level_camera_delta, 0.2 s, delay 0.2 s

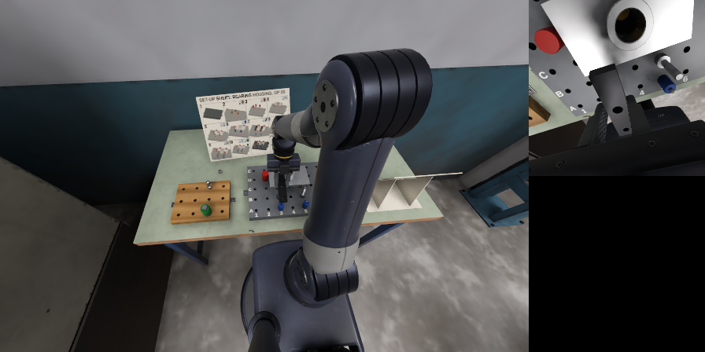R 67 566 360, 1 95 -30, 100 0 3, 30. Base. Head -5 55. Camera 695, 0 82 57, 100 0 0

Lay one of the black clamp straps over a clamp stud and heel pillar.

R495507497500494500470 B500500500
